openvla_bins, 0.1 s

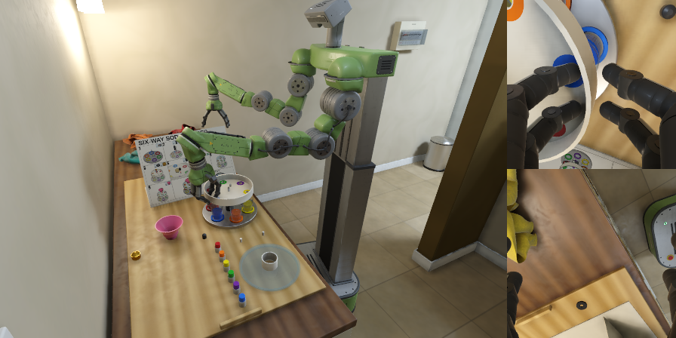R -225 -265 1655, 1 89 46, 99 4 -10, 126, tips 19 -74 146, 18 74 147, -18 74 146, -18 -74 147. L -173 108 1067, 14 80 58, -73 48 -49, 17, tips 19 16 146, 18 -17 146, -18 -16 146, -18 16 146. Base. Camera 719, -1 -89 -46

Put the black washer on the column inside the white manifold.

127 133 125 128 137 133 255 128 128 128 128 128 128 128 128 128 128 128 128 128 121 124 128 128 128 34 128 128 128 128 128 128 128 128 128 128 128 128 128 128 128
